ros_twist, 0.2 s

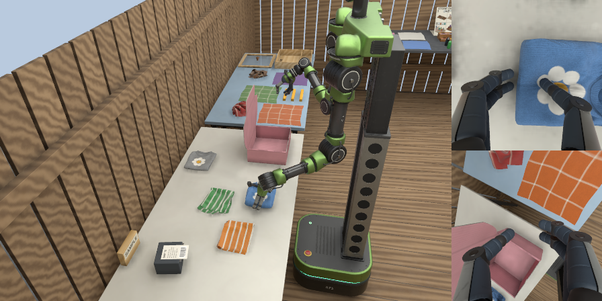R 409 -487 273, 37 -8 -92, -81 -51 -28, 40, tips 0 -29 146, 12 28 146, -12 28 147. L 432 331 26, 29 0 -96, 0 -100 0, 41, tips 0 30 145, 12 -29 147, -12 -28 146. Base. Camera 167 1668 1299, 24 -79 -56, -97 -25 -7

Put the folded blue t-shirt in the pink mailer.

right_twist: {linear: {x: 0.000, y: 0.000, z: 0.000}, angular: {x: 0.00, y: 0.00, z: 0.00}}
right_gripper: {position: 0.039}
right_thumb: {thumb_x: 0.000, thumb_y: 0.000, thumb_z: 0.000}
right_index: {index_x: 0.000, index_y: 0.000, index_z: 0.000}
right_middle: {middle_x: 0.000, middle_y: 0.000, middle_z: 0.000}
left_twist: {linear: {x: -0.002, y: 0.001, z: -0.002}, angular: {x: 0.00, y: 0.00, z: 0.00}}
left_gripper: {position: 0.042}
left_thumb: {thumb_x: 0.000, thumb_y: 0.000, thumb_z: 0.000}
left_index: {index_x: 0.000, index_y: 0.000, index_z: 0.000}
left_middle: {middle_x: 0.000, middle_y: 0.000, middle_z: 0.000}
cmd_vel: {linear: {x: 0.000, y: 0.000}, angular: {z: 0.00}}
